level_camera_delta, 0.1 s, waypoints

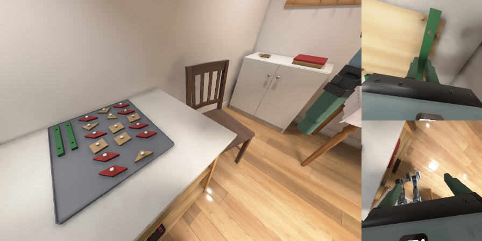R 279 143 150, 0 100 0, 100 0 -1, 110. L -741 361 -12, 1 100 0, -68 1 -73, 19. Base. Head 0 41. Camera 419, 0 66 75, 100 0 0

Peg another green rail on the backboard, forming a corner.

R500500499500500500500 L493505497500500500481 B500500500
